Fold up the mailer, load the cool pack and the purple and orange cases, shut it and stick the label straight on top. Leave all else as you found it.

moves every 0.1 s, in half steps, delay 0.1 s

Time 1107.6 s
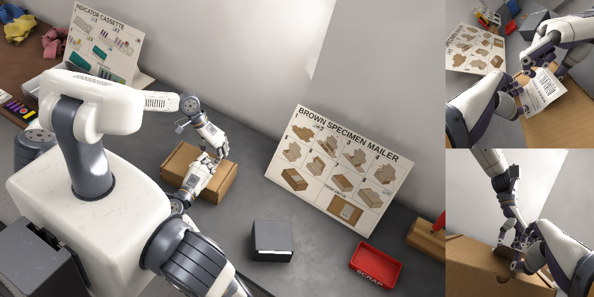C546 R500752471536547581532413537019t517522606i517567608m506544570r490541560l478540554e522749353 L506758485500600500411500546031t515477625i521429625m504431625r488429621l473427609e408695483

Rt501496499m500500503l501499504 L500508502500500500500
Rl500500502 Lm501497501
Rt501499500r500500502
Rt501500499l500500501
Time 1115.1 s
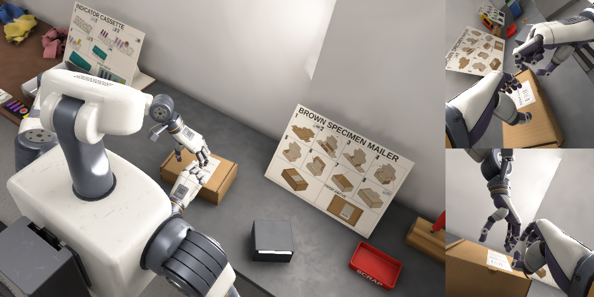C546 R492745454535547581532413537015t518526607i517568608m506543574r490540566l479539560e522751343 L485748471500600500405500532063t515492624i521416625m504413625r488415622l473414609e383688482

L399462541500464500500
L398462538500464500500
L400460539500464500500
L397460540500464502500
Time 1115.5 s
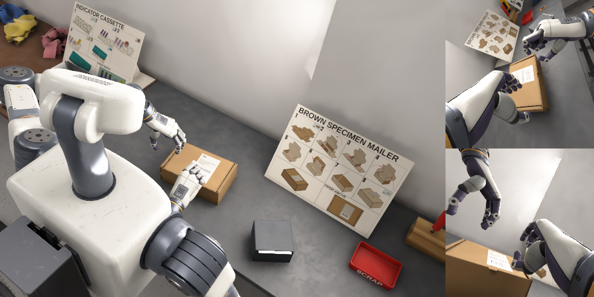C546 R492745454535547581532413537015t518526607i517568608m506543574r490540566l479539560e522751343 L465741478500600500400500508060t515491625i521416625m504415625r488415621l473414609e361680474

L404464538500466502500
L438476524500478500500
hold
L500500502
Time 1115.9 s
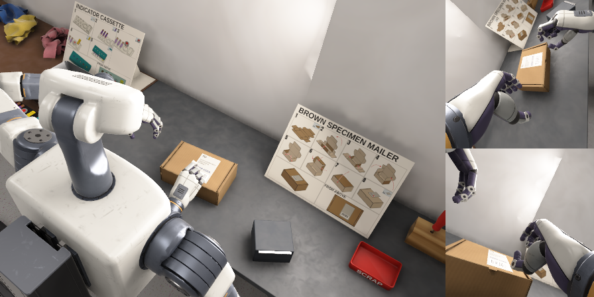C546 R492745454535547581532413537015t518526607i517568608m506543574r490540566l479539560e522751343 L447734485500600500401500486060t515491625i521416625m504415625r488415621l473414609e345674462

hold
hold
hold
hold
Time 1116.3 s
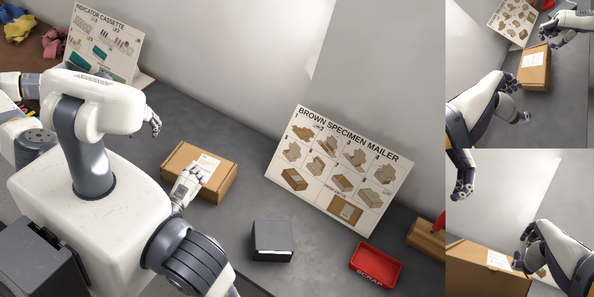C546 R492745454536547581532413537015t518526607i517568608m506543574r490540566l479539560e522751343 L447734486500600500401500486060t515491625i521416625m504415625r488415621l473414609e344673462

L500500500
hold
hold
hold
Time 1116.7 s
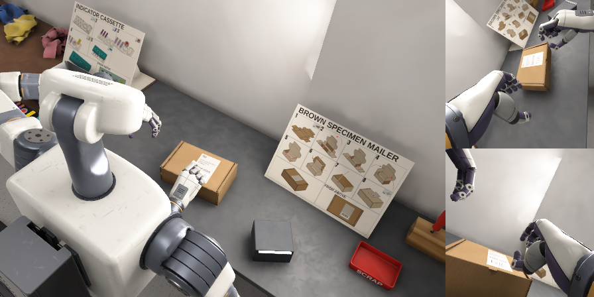C546 R492745454536547581532413537015t518526607i517568608m506543574r490540566l479539560e522751343 L447734485500600500401500486060t515491625i521416625m504415625r488415621l473414609e344673462

hold
hold
hold
hold
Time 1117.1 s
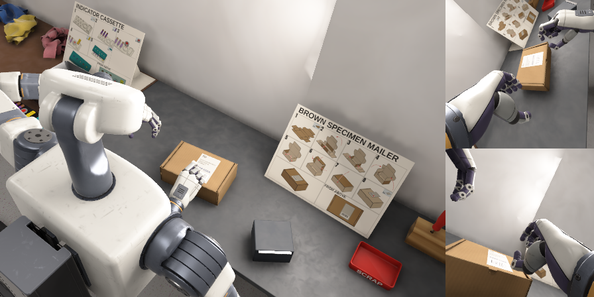C546 R492745454536547581532413537015t518526607i517568608m506543574r490540566l479539560e522751343 L447734485500600500401500486060t515491625i521416625m504415625r488415621l473414609e344673462

hold
hold
hold
hold
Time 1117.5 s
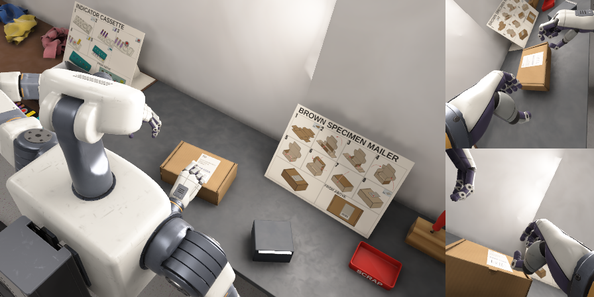C546 R492745454536547581532413537015t518526607i517568608m506543574r490540566l479539560e522751343 L447734485500600500401500486060t515491625i521416625m504415625r488415621l473414609e344673462

done
